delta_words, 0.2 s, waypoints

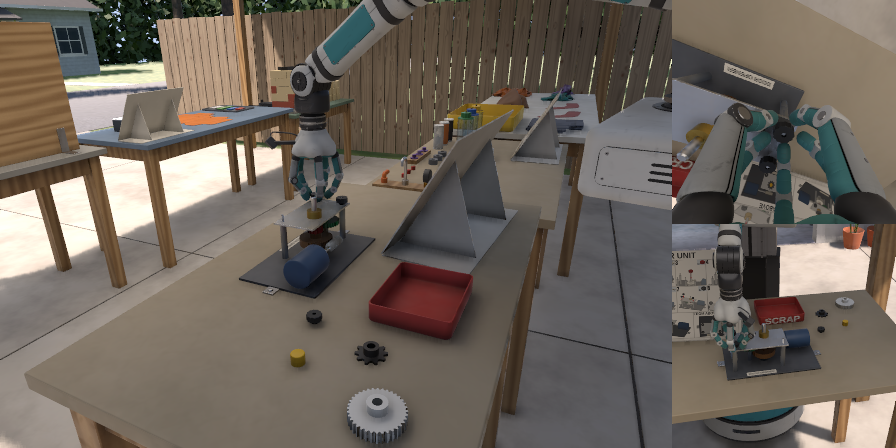R -55 328 1019, 0 100 0, 86 0 51, 34, tips 0 -25 147, 24 -8 147, 15 20 146, -15 20 147, -24 -8 146. Camera 438, -1 37 93, 100 3 0

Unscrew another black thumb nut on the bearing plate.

R right 0 cw 27 close 1t500501500i498500500m500500500r501499500l501500500
